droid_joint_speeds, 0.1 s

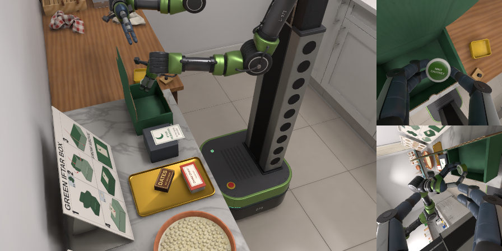R joints 21 19 74 105 -106 108, 549 -167 1119, -7 90 -43, -17 -44 -88, 71, tips 0 -45 145, 12 44 146, -12 43 146. L joints -17 9 85 54 -86 67, 532 -46 954, 29 -35 -89, -53 -83 16, 32, tips 0 24 144, 12 -25 146, -12 -24 146. Torso joints 775. Base. Camera 753 1055 1837, -24 -65 -72, -94 35 0

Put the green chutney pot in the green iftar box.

[0.00, 0.00, -0.01, 0.00, 0.00, 0.00, 0.43, 0.000, 0.000, 0.000, 0.000, 0.000, 0.000, 0.000, 0.000, 0.000, -0.19, 0.35, -0.44, -0.46, -0.13, 0.39, 0.87, 0.000, 0.000, 0.000, 0.000, 0.000, 0.000, 0.000, 0.000, 0.000, 0.000, 0.000, 0.000, 0.00]
